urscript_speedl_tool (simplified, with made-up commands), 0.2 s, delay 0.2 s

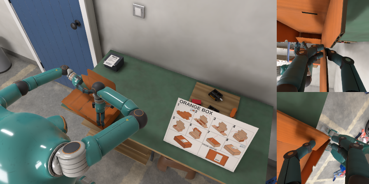R -208 1071 618, 0 95 -31, -2 -31 -95, 41, tips 0 -28 145, 12 30 147, -12 30 146. L -306 1073 850, 80 33 -49, 51 4 86, 0, tips 0 10 144, 12 -3 146, -12 -4 145. Base. Camera 1161, 1 79 62, 100 -1 0

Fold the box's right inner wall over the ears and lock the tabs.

right: speedl(in_tool([0.037, 0.000, 0.015, 0.42, 0.30, -1.21]), a=5)
right: rq_move(169)
right: set_thumb([0.000, 0.000, 0.000])
right: set_index([0.000, 0.000, 0.000])
right: set_middle([0.000, 0.000, 0.000])
left: speedl(in_tool([0.000, 0.000, 0.000, 0.00, 0.00, 0.00]), a=5)
left: rq_move(255)
left: set_thumb([0.000, 0.000, 0.000])
left: set_index([0.000, 0.000, 0.000])
left: set_middle([0.000, 0.000, 0.000])
set_base([0.000, 0.000, 0.00])
